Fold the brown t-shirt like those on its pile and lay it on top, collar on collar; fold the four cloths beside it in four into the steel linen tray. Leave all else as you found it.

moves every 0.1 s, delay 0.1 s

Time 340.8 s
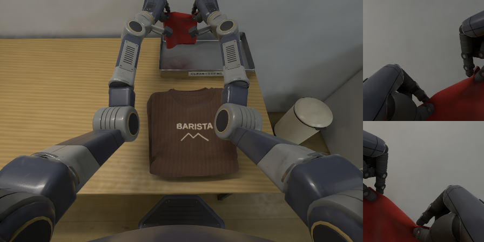C560 R508603434469565570483424563000t516535624i517552626m507545563r490543556l478542551e531596305 L481602434531565570482576438000t518461623i516444627m506455563r490457556l478458551e453598306 E500560

R501508510502500500500 L498508510503499500500
R500503504502500500500 L500502504
hold
hold
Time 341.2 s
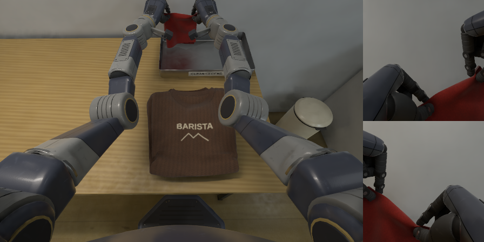C560 R508605437469563571483423561000t516535624i517552626m507545563r490543556l478542551e532591308 L481605437531563571482578439000t518461623i516444627m506455563r490457556l478458551e454593308 E500560

hold
hold
hold
hold
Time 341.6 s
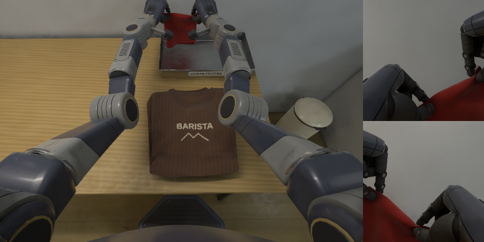C560 R508605437469563571483423561000t516535624i517552626m507545563r490543556l478542551e532592308 L481605437531563571482578439000t518461623i516444627m506455563r490457556l478458551e454593309 E500560

R500497496
hold
hold
hold
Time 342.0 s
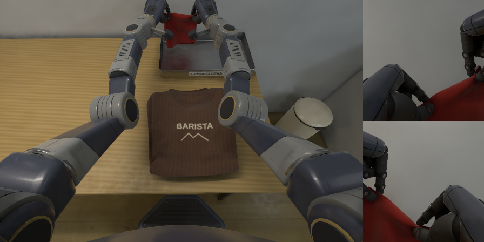C560 R508605437469563571483423561000t516535624i517552626m507545563r490543556l478542551e532592308 L481605437531563571482578439000t518461623i516444627m506455563r490457556l478458551e454593309 E500560

R501498497
hold
hold
hold
